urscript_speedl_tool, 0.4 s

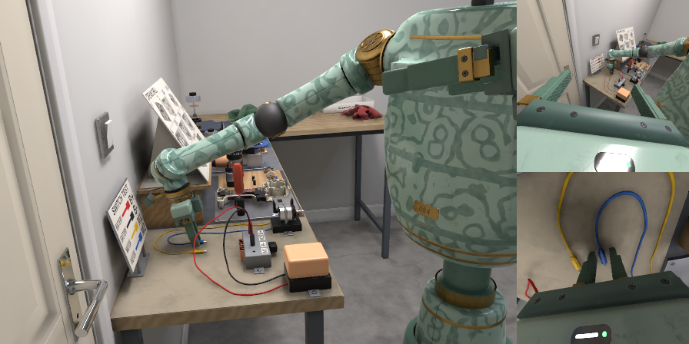R -192 519 1040, 21 98 1, -7 0 100, 24. L 167 60 438, -64 22 73, 77 13 63, 110. Base. Camera 533, -2 31 95, 100 5 0

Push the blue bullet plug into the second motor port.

speedl(in_tool([0.000, -0.001, 0.002, 0.00, 0.00, 0.00]), a=5) # right
rq_move(253) # right
speedl(in_tool([0.000, 0.000, 0.000, 0.00, 0.00, 0.00]), a=5) # left
rq_move(0) # left
set_base([0.000, 0.000, 0.000])
